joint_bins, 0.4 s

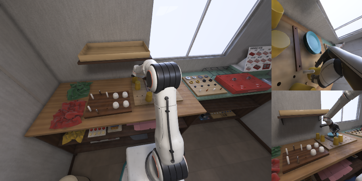R joints -4 29 95 -72 71 56, 655 -124 958, -29 -28 -91, 65 -76 3, 17, tips 22 39 177, 21 94 178, 9 62 105, -14 57 93, -31 55 84. Torso joints 521. Base. Head -8 45. Camera 22 145 1590, 70 -10 -70, -14 -99 0

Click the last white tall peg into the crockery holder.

128 135 131 125 122 140 12 128 131 128 129 123 128 128 128 128 128 128 128 128 128 128 128 128 128 128 128 128
